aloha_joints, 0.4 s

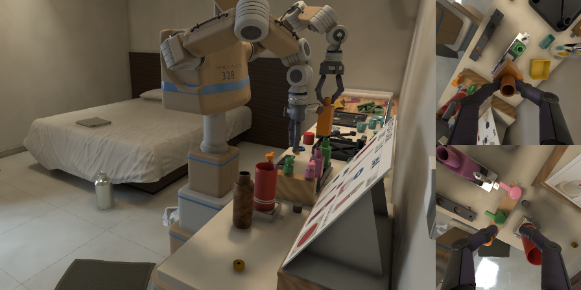R joints 113 10 -124 95 -59 19 -124, 405 -150 210, 1 0 -100, 46 -89 0, 38, tips 0 -27 145, 0 27 146. L joints 123 -8 -124 63 -71 46 17, 456 89 333, 0 0 -100, 78 63 0, 19, tips 0 18 145, 0 -18 146. Torso joints 590. Base. Camera 660 -1102 544, -47 82 -33, 86 50 1
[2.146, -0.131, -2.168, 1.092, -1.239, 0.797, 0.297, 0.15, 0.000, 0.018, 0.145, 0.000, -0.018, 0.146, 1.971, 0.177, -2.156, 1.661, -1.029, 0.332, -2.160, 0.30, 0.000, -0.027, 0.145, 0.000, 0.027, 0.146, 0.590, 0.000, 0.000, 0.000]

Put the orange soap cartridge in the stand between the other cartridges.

[2.092, -0.114, -2.148, 1.117, -1.222, 0.728, 0.340, 0.03, 0.000, -0.003, 0.136, 0.000, 0.012, 0.131, 1.971, 0.175, -2.157, 1.657, -1.029, 0.334, -2.162, 0.30, 0.000, -0.027, 0.146, 0.000, 0.027, 0.146, 0.590, 0.000, 0.000, 0.000]
